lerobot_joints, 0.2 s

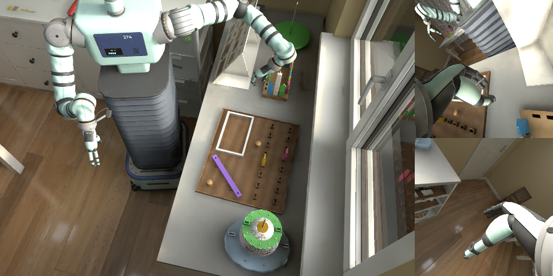R joints 33 13 -23 119 58 -139 88, 456 -100 238, 0 0 -100, 100 0 0, 81, tips 13 -10 103, 18 89 104, 3 90 105. L joints -52 59 39 89 147 -114 -72, 62 579 155, -11 0 -99, -30 95 4, 26, tips 13 -20 105, 17 -58 105, 3 -59 106. Torso joints 312. Base. Camera 1124 333 1405, -52 -1 -85, 4 100 -3
{"right_j1.pos": 33.5, "right_j2.pos": 12.6, "right_j3.pos": -23.4, "right_j4.pos": 119.0, "right_j5.pos": 57.8, "right_j6.pos": -138.7, "right_j7.pos": 88.4, "right_grip.pos": 100, "right_thumb_x.pos": 12.7, "right_thumb_y.pos": -10.4, "right_thumb_z.pos": 103.3, "right_index_x.pos": 17.8, "right_index_y.pos": 89.0, "right_index_z.pos": 104.3, "right_middle_x.pos": 3.4, "right_middle_y.pos": 89.6, "right_middle_z.pos": 105.3, "left_j1.pos": -51.7, "left_j2.pos": 59.3, "left_j3.pos": 39.2, "left_j4.pos": 88.7, "left_j5.pos": 146.6, "left_j6.pos": -113.6, "left_j7.pos": -72.1, "left_grip.pos": 32, "left_thumb_x.pos": 12.9, "left_thumb_y.pos": -20.1, "left_thumb_z.pos": 104.6, "left_index_x.pos": 17.4, "left_index_y.pos": -58.4, "left_index_z.pos": 105.2, "left_middle_x.pos": 3.3, "left_middle_y.pos": -59.1, "left_middle_z.pos": 105.6, "t1.pos": 312.2, "forward.pos": 0.0, "left.pos": 0.0, "turn_left.pos": 0.0}

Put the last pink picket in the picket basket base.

{"right_j1.pos": 33.4, "right_j2.pos": 12.8, "right_j3.pos": -23.6, "right_j4.pos": 118.8, "right_j5.pos": 57.6, "right_j6.pos": -138.2, "right_j7.pos": 88.3, "right_grip.pos": 100, "right_thumb_x.pos": 12.6, "right_thumb_y.pos": -10.3, "right_thumb_z.pos": 103.3, "right_index_x.pos": 17.8, "right_index_y.pos": 89.0, "right_index_z.pos": 104.3, "right_middle_x.pos": 3.4, "right_middle_y.pos": 89.6, "right_middle_z.pos": 105.3, "left_j1.pos": -50.4, "left_j2.pos": 57.5, "left_j3.pos": 40.5, "left_j4.pos": 91.5, "left_j5.pos": 143.7, "left_j6.pos": -107.5, "left_j7.pos": -64.7, "left_grip.pos": 32, "left_thumb_x.pos": 13.0, "left_thumb_y.pos": -20.7, "left_thumb_z.pos": 104.6, "left_index_x.pos": 17.3, "left_index_y.pos": -58.0, "left_index_z.pos": 105.1, "left_middle_x.pos": 3.3, "left_middle_y.pos": -59.1, "left_middle_z.pos": 105.5, "t1.pos": 313.5, "forward.pos": 0.1, "left.pos": 0.1, "turn_left.pos": 0.0}
